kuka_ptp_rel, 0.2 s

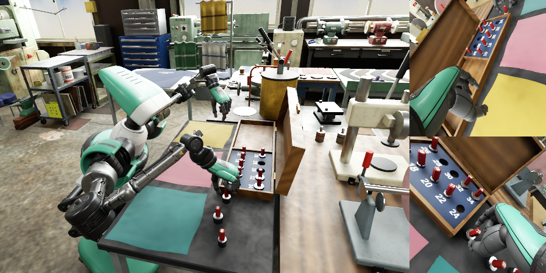R joints 138 72 -84 111 88 -80 30, 586 -271 46, 0 0 -100, 98 19 0, 20, tips 15 22 125, 15 71 126, 6 43 74, -10 40 66, -21 39 60. L joints 137 64 -70 112 108 -84 11, 513 172 112, -1 -1 -100, -72 70 0, 25, tips 15 -19 125, 15 -75 125, 7 -44 74, -10 -40 66, -21 -39 59. Torso joints 39. Base. Camera 643 -932 606, -16 87 -47, 99 16 -3

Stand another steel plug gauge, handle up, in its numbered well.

R: PTP_REL {A1 0.10, A2 -0.10, A3 0.11, A4 -0.15, A5 0.09, A6 -0.17, A7 -0.06}
R: GRIP(16.3)
R: SET_thumb({thumb_x -0.2, thumb_y 4.3, thumb_z 0.0})
R: SET_index({index_x 0.1, index_y -4.1, index_z 0.0})
L: GRIP(25.1)
